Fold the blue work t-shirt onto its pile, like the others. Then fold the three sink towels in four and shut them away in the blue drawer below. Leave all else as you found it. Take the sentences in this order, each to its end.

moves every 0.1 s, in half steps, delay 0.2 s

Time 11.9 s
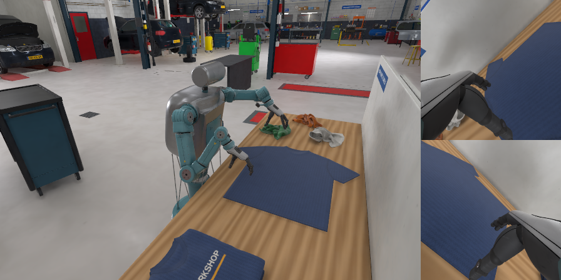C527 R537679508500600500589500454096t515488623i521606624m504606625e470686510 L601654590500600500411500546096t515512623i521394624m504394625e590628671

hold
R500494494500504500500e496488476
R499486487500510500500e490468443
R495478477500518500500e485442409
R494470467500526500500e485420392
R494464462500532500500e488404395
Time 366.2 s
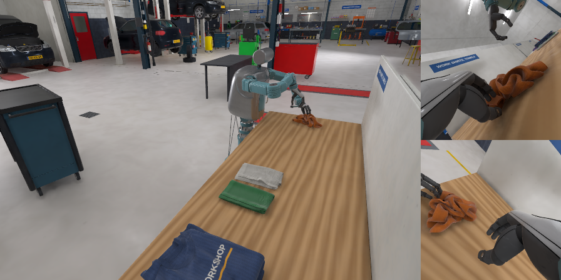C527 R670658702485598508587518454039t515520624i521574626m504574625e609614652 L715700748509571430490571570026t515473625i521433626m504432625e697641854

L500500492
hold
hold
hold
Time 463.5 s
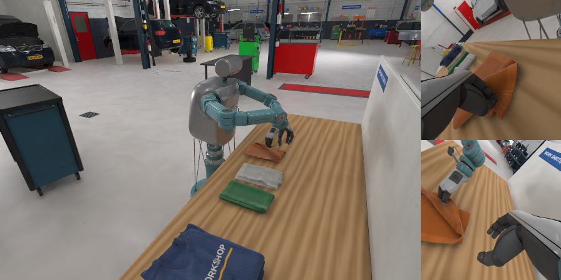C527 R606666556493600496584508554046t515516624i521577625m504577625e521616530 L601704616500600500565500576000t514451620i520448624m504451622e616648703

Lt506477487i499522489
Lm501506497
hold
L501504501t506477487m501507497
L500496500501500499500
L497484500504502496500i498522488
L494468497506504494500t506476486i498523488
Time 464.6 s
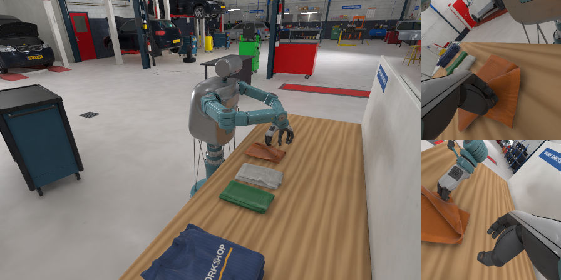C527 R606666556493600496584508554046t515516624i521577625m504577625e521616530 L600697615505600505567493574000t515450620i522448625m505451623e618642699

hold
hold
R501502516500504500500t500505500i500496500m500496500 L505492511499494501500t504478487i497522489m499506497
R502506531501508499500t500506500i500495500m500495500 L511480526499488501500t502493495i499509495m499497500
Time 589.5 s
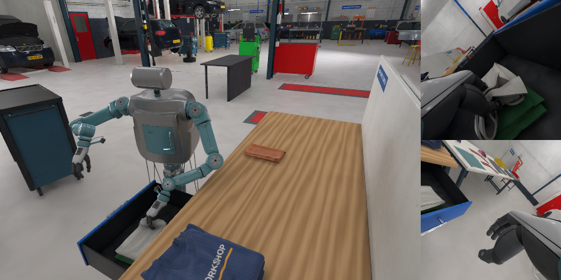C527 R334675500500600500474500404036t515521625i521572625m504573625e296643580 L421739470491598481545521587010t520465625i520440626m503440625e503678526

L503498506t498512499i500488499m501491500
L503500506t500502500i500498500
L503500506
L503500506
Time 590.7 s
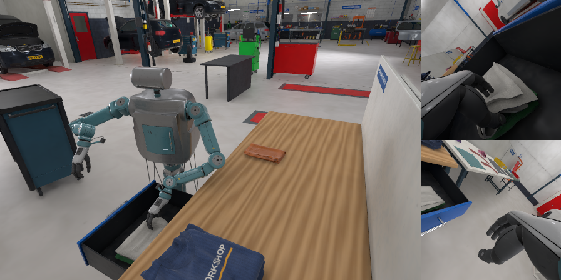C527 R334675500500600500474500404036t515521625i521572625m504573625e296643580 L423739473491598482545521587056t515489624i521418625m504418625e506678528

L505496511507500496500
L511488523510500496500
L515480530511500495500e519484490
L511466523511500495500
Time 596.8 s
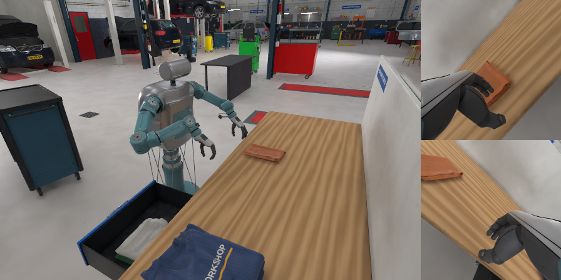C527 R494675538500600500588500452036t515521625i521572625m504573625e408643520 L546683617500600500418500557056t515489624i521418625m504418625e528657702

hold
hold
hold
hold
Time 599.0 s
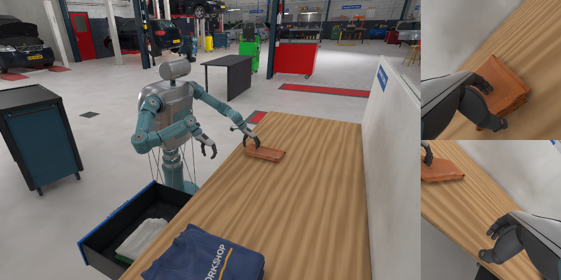C527 R495675539500600500588500452036t515521625i521572625m504573625e408643520 L567699607506600497412507546070t515495624i521411625m504411625e525661691

L501506501
L501510501499498499500
L500514500
L500514500
L500510500
L500506500
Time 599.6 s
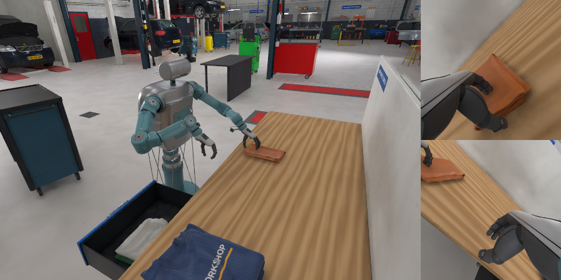C527 R495675539500600500588500452036t515521625i521572625m504573625e408643520 L567701607507600496411508546070t515495624i521411625m504411625e525662691

L500504500
hold
hold
L500504500
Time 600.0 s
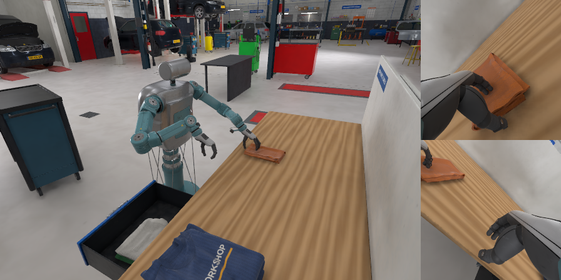C527 R495675539500600500588500452036t515521625i521572625m504573625e408643520 L567702607507600496411508546070t515495624i521411625m504411625e524662691

hold
Lm501500501
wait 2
L496502501
L489502505i500500501
L481504510
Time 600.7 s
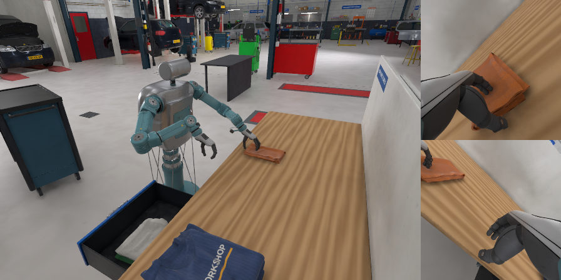C527 R495675539500600500588500452036t515521625i521572625m504573625e408643520 L567702607507600496411508545070t515496624i521411625m504411626e524662691

L480504511
L479506512m500502499
L479506512
L479504510i500502500m499503499
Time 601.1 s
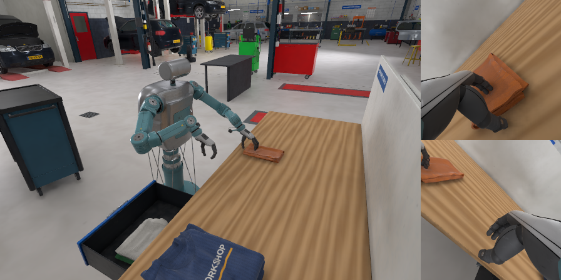C527 R495675539500600500588500452036t515521625i521572625m504573625e408643520 L563702608507600496411508545072t515496624i521409626m505409626e523664694

L479506510
L479506512i500503499
L479506512m500503500
L479506512
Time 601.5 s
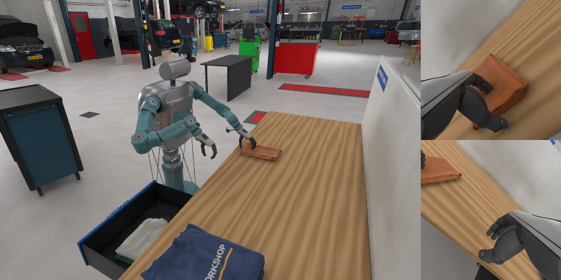C527 R495675539500600500588500452036t515521625i521572625m504573625e408643520 L559703610507600496411508545071t515496624i521410626m504410625e522665697

L477506511
L477506511m500502501
L477506511i499502500
L479506512
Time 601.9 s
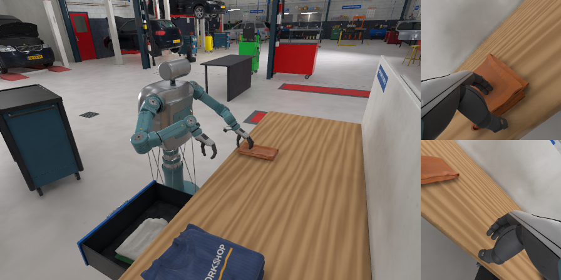C527 R495675539500600500588500452036t515521625i521572625m504573625e408643520 L555703613507600496411509545070t515496624i521410625m504411625e521666699

L479508512
L479508512i500502501
L477506511
L481506510i500503501
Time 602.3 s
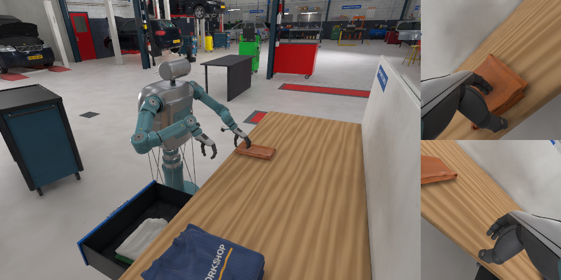C527 R495675539500600500588500452036t515521625i521572625m504573625e408643520 L551703615508600496411509545070t515496624i520410625m504410625e520667701

hold
Li500503500
hold
Li501503500
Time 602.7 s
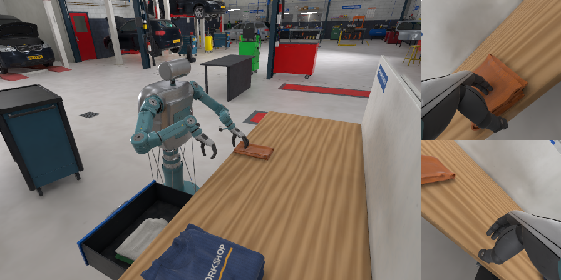C527 R495675539500600500588500452036t515521625i521572625m504573625e408643520 L549703616508600496411509545070t515496624i521411625m504410625e520668702

hold
L496508501501500501500
L493510504499500496500m501503500
L489512505495500489500
L487514507490500481500
L484516507489502477500
L483516508488502476500m500503500
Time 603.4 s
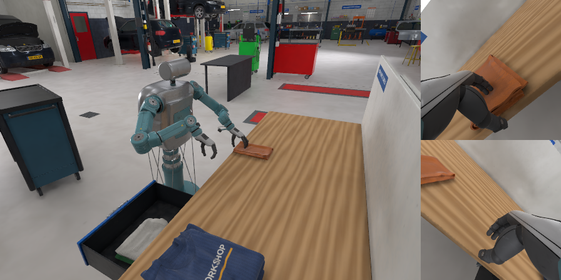C527 R495675539500600500588500452036t515521625i521572625m504573625e408643520 L548704617515599493412516545070t515496624i522411625m505411625e518670705

L483518508486500474500
L483518508485500473500i499503500
L484518507485500473500m499502500e474518522
L484518507486500474500
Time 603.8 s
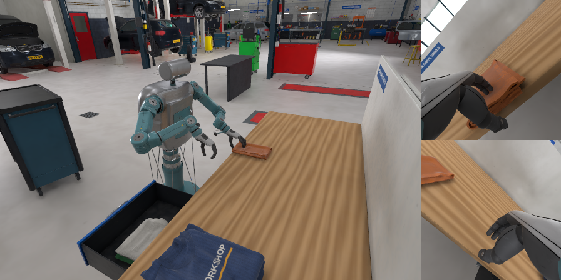C527 R495675539500600500588500452036t515521625i521572625m504573625e408643520 L546706618533593483418537542070t515496624i522411625m505411625e512675711

L486518508488500473500
L486518508488500473500i500502500
L483518508486500471500
L483518508485500473500
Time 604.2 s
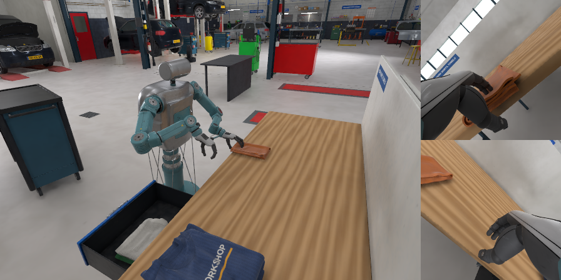C527 R495675539500600500588500452036t515521625i521572625m504573625e408643520 L543708619551582474427557538070t515496624i521411625m504411625e506678715

L483516508486502474500
L483514508488502476500
L483512508489500480500m500503499
L486512505490500484500
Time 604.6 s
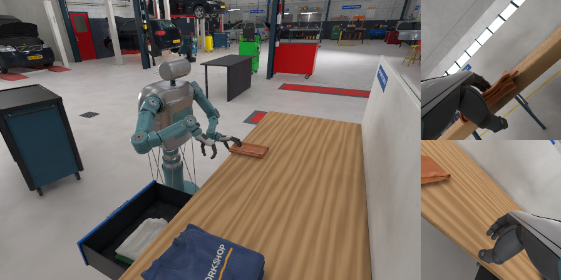C527 R495675539500600500588500452036t515521625i521572625m504573625e408643520 L541710620566567466441574531071t515496624i521410625m504410625e500681716

L490508504495500489500
L494506503497500494500i500503501
hold
hold
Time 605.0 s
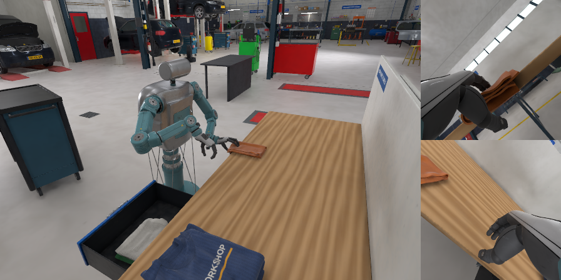C527 R495675539500600500588500452036t515521625i521572625m504573625e408643520 L539711621573557462449582527070t515496624i521410625m504410625e498683716

Li500504500m501503500
hold
Lt500498500i500502500m500505501
L500504500500500497500t500495500i500504500m500506501
L500504500497500491500m500505500
L501506499493500487500t500496500m500505500
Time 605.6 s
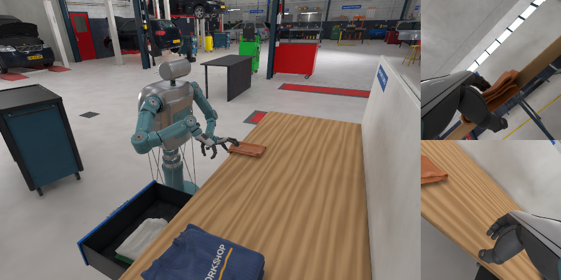C527 R495675539500600500588500452036t515521625i521572625m504573625e408643520 L539711621574556462450583526068t515494624i521411626m504412626e498683716

L503506497490500484500t500497500i500504500m500505500e502502484
L504506496492500483500i500504500
L506504497490500481500i500504500
L506504497492500483500t500501500i501500500m500501500
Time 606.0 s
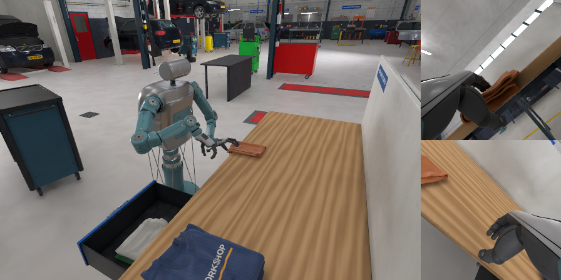C527 R495675539500600500588500452036t515521625i521572625m504573625e408643520 L540712621579545459460589521062t515490624i521413625m504414626e498684713

L507502496493500484500t500493500i500505500m500503499
L507500496495500489500t500499500i500502500
L504500496494500491500t500496500i500503500m500502500
Lt500503500i500502500
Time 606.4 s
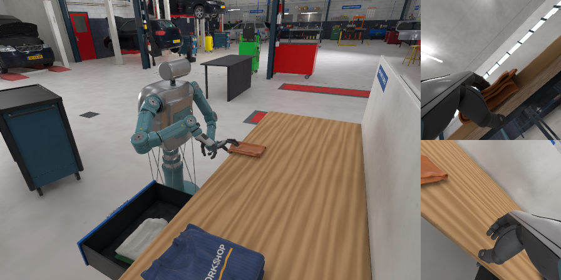C527 R495675539500600500588500452036t515521625i521572625m504573625e408643520 L541711620584533457470594516056t515487625i521415625m504416625e497685709

Lm500502500
Li500503500m500502500
Lt500501500
Lm500502500
hold
Li500502500
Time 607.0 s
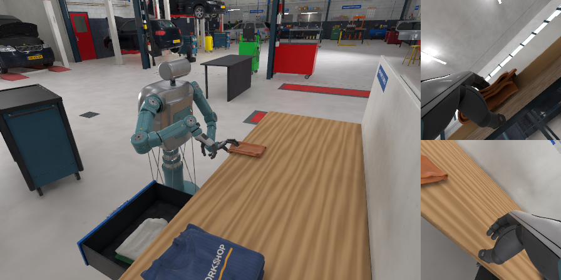C527 R495675539500600500588500452036t515521625i521572625m504573625e408643520 L541711620584531456472595514057t515489625i521417625m504417625e497685708

Lt500499500i500503500m500503500
L500498500501502501500t500493500i500508500m500508500
L500494500501502504500t500488500i500512500m500512500
L499490501504500507500t500489500i500512500m500512500
L499488501506500509500t500498499i500502499m500502499
L499488501505500511500t501485497i500512498m500507498
L499490501505500511500t503471491i499521494m500512496
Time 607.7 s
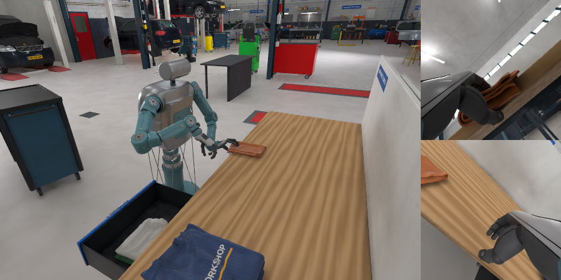C527 R495675539500600500588500452036t515521625i521572625m504573625e408643520 L541709620583535457469594516039t515479625i521425626m504425626e498684711

L499490504504500510500t504463486i499527492m501516495
L497492503506500509500t503473489m501513496
L499494501507500510500t501489496i500515496m500509499
L499494501505500511500t500496500i500511498m500506500
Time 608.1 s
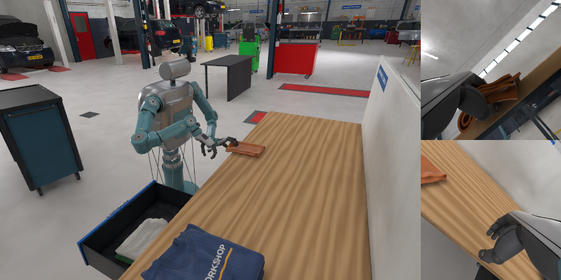C527 R495675539500600500588500452036t515521625i521572625m504573625e408643520 L541707620580542458462591519007t517457619i521435623m504434623e499683714

L499496501505500511500t499502502i500507499m500504500
L499498501506500509500t499504502i500506499m500503500
L500498500504500507500t499504502i500504499
L500500500t499504502i500503500
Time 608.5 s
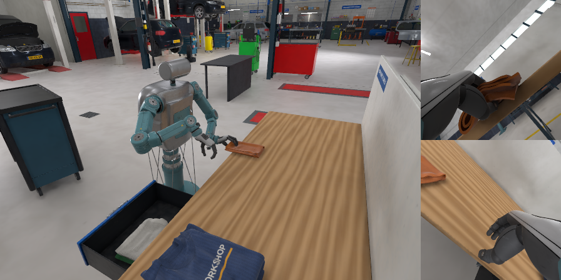C527 R495675539500600500588500452036t515521625i521572625m504573625e408643520 L540706620577550460456587523009t517460621i521436625m504436624e499682716

L500500500500500503500t499503501i500502500m500502500
L500500500501500501500t499503501i500501500
hold
hold
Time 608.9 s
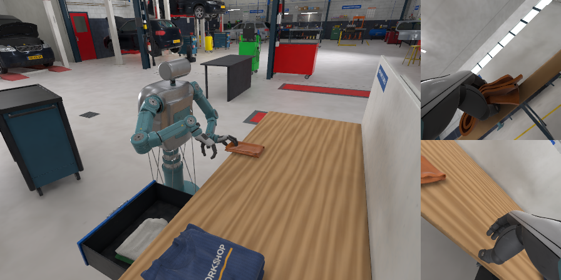C527 R495675539500600500588500452036t515521625i521572625m504573625e408643520 L540706620575553460453585524015t516466623i521437625m504437625e499682716

Lt500501500m500501500
Lt500497499i500503500m500502500
Lt501485495i499510497m500506498
L500498500t503472489i499518493m500510496
Lt504467484i499523490m501513494
L500500500
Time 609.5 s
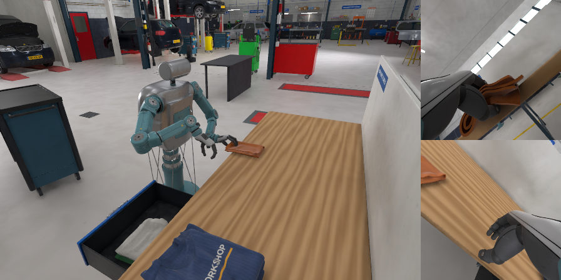C527 R495675539500600500588500452036t515521625i521572625m504573625e408643520 L540706620575553461453585525010t516463623i521439625m504438625e499682716

L499500501
L499500501m500513495
L499500501t502473486i496523490
L500498500
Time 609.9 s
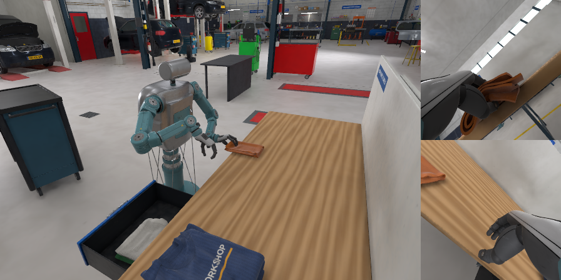C527 R495675539500600500588500452036t515521625i521572625m504573625e408643520 L540705620575553461453585525005t517459621i524439625m505439624e499682716

Lm500513495
L499498499t501472485m500513494
Lt501471485m500514494
hold
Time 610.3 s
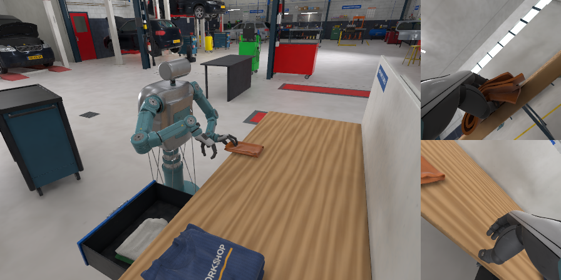C527 R495675539500600500588500452036t515521625i521572625m504573625e408643520 L540704621575553461453585525004t519459622i529441625m504440625e500682716

hold
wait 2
Li491522491
hold
Lt503471485i493524489
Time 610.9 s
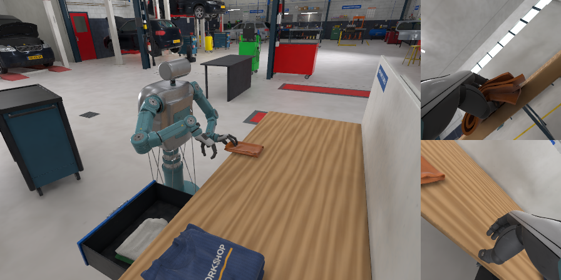C527 R495675539500600500588500452036t515521625i521572625m504573625e408643520 L540704620575553461453585525004t517459622i526440625m503441625e500682716

Li503526488m502513494
Lt506470484
Li499526488
hold
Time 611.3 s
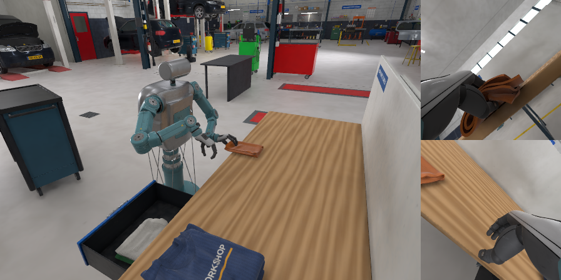C527 R495675539500600500588500452036t515521625i521572625m504573625e408643520 L540704620575553461453585525004t516459622i520440626m504441625e500682717

hold
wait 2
L503490500501500504500
L503478500504500510500
L506462497507500516500
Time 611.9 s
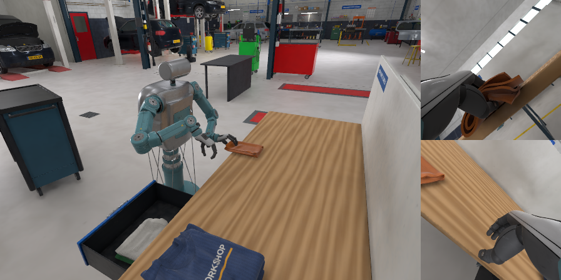C527 R495675539500600500588500452036t515521625i521572625m504573625e408643520 L540704620574554461452584525004t516459622i521440626m505441625e500682717

L509450494510498519500e524484502
L511444495510500519500e530482496
L514442492508500517500e530482493
L521438490508500514500e533482485
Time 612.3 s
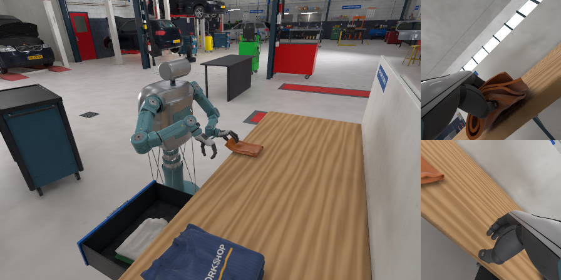C527 R495675539500600500588500452036t515521625i521572625m504573625e408643520 L541694620567565465442576530004t516459622i521440625m505441625e504679717

L526436486508500514500m500514494e534478478
L530438485507500516500e537476472
L531436484507500516500t504469484e539474468
L530436485508500514500i499526488e540472464
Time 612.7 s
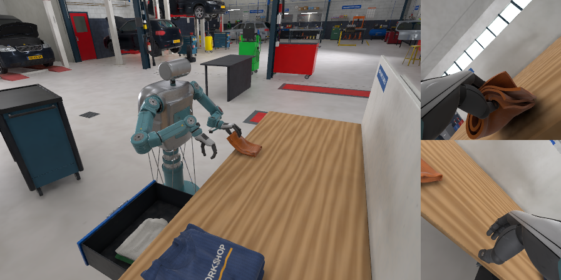C527 R495675539500600500588500452036t515521625i521572625m504573625e408643520 L546682617559574469434567534004t516460622i521441625m504442626e511674713

L529436484508500514500e540468461
L527436485507500516500t504468483m501514493
L526436486507500516500
L524438488508500514500
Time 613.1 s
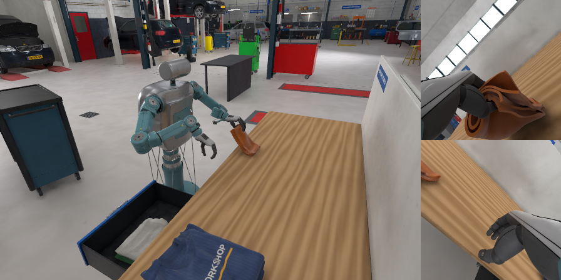C527 R495675539500600500588500452036t515521625i521572625m504573625e408643520 L552668614551582473427557537004t516460623i520441625m504442626e520668705

L526438486507500513500
L526438486507500513500
L526438486507500513500e530452460
L524442488507500513500
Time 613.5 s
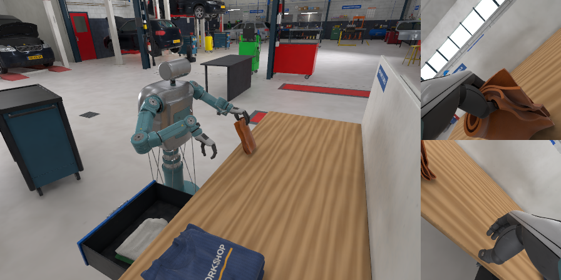C527 R495675539500600500588500452036t515521625i521572625m504573625e408643520 L557655611542588478422548540004t516461623i520441625m505443626e526660696

L521448490505500511500
L516460493504500510500t504467482
L511470495503500506500
hold
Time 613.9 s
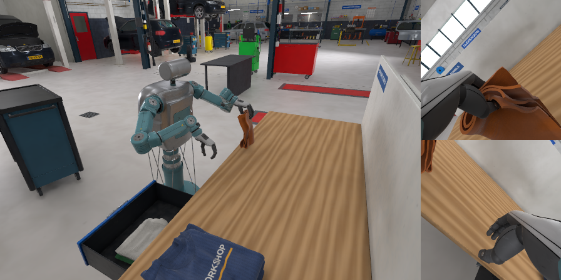C527 R495675539500600500588500452036t515521625i521572625m504573625e408643520 L561645609534592482418539542004t516461623i520442625m505443625e531651689

L501496499
hold
hold
L500500500501500501500
